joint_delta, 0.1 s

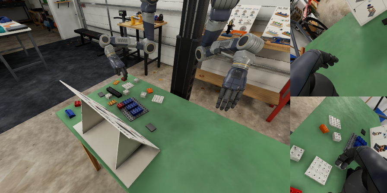R joints 22 6 8 94 36 -111 -103, 346 -241 84, 0 0 -100, 12 99 0, 59, tips 15 9 124, 24 84 125, 6 84 125, -10 40 66, -21 39 59. L joints 24 -14 31 125 33 -86 -41, 288 370 165, 0 0 -100, -99 -11 0, 96, tips 15 12 123, 21 -106 124, 4 -106 125, -13 -107 122, -28 -104 102. Torso joints 661. Base. Camera 855 415 563, -58 -51 -63, -65 76 -2

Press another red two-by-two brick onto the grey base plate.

R507498505499495488484499t500500500i500500500m500500500r500499501l500500500
